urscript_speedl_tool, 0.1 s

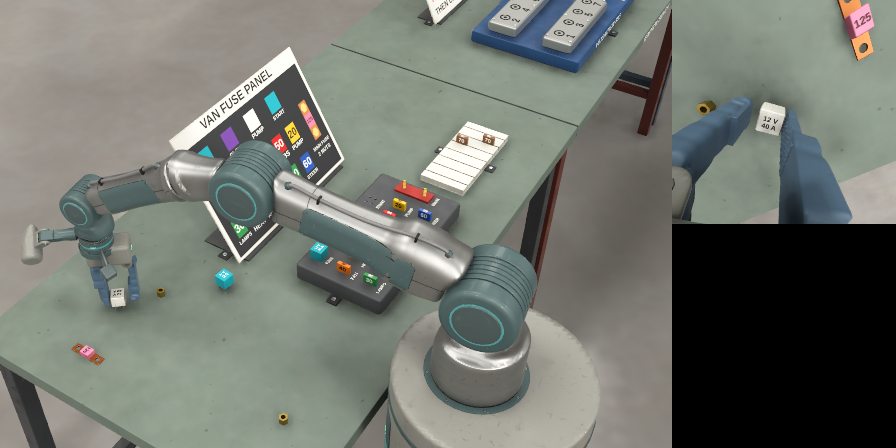R -443 1316 1245, 0 100 0, -99 0 -16, 38. Base. Camera 1346, 0 67 74, 100 0 0

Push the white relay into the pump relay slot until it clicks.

speedl(in_tool([0.004, -0.003, 0.004, 0.00, 0.00, 0.00]), a=5)
rq_move(254)
set_base([0.000, 0.000, 0.00])
